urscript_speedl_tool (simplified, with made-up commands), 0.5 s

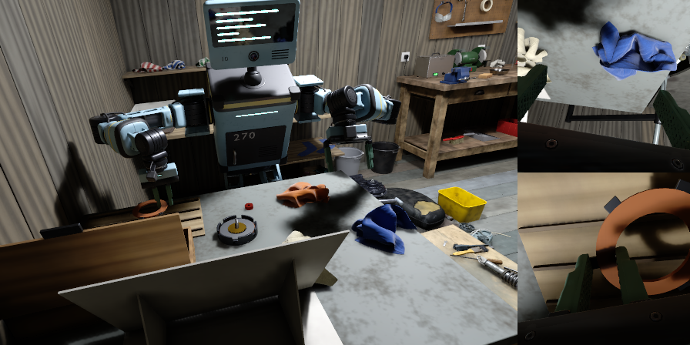R -339 481 861, 0 100 0, -93 0 -37, 25. L 249 385 840, 3 85 -52, 100 1 7, 110. Base. Camera 558, -3 42 91, 100 7 0

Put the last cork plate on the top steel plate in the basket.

right: speedl(in_tool([0.091, -0.133, -0.003, 0.00, 0.00, 0.00]), a=5)
right: rq_move(254)
left: speedl(in_tool([0.000, 0.000, 0.000, 0.00, 0.00, 0.00]), a=5)
left: rq_move(0)
set_base([0.000, 0.000, 0.000])
